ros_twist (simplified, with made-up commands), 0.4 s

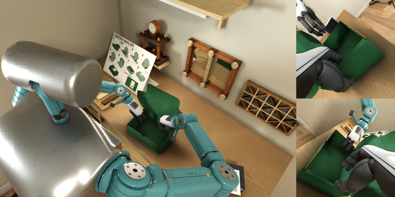R 445 -85 119, 10 2 -100, 14 99 3, 39, tips 15 20 124, 21 74 125, 4 74 126. L 455 121 33, 13 -4 -99, -6 100 -5, 16, tips 15 -32 123, 21 -63 124, 4 -63 124. Base. Camera -79 -398 1000, 53 44 -73, 64 -77 0

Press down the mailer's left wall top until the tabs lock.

right_twist: {linear: {x: -0.020, y: 0.031, z: 0.006}, angular: {x: -0.02, y: 0.06, z: -0.29}}
right_gripper: {position: 0.038}
right_thumb: {thumb_x: 0.000, thumb_y: 0.000, thumb_z: 0.000}
right_index: {index_x: 0.000, index_y: 0.000, index_z: 0.000}
right_middle: {middle_x: 0.000, middle_y: 0.000, middle_z: 0.000}
left_twist: {linear: {x: 0.000, y: 0.000, z: 0.000}, angular: {x: 0.00, y: 0.00, z: 0.00}}
left_gripper: {position: 0.001}
left_thumb: {thumb_x: 0.002, thumb_y: 0.002, thumb_z: 0.000}
left_index: {index_x: 0.000, index_y: 0.000, index_z: 0.000}
left_middle: {middle_x: 0.000, middle_y: 0.000, middle_z: 0.000}
cmd_vel: {linear: {x: 0.000, y: 0.000}, angular: {z: 0.000}}
